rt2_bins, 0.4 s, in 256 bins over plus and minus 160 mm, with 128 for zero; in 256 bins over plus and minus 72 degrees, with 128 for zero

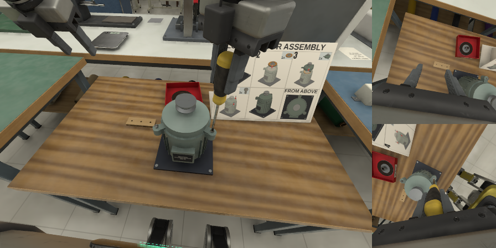R 352 -34 329, 0 0 -100, -78 -63 0, 29. L 468 320 318, 40 2 -91, 3 -100 0, 56. Base. Head 6 51. Camera 116 8 489, 63 7 -78, 11 -99 0

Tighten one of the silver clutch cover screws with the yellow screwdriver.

0 128 128 133 128 129 192 254 128 128 128 128 128 128 124 128 128 128 128 128
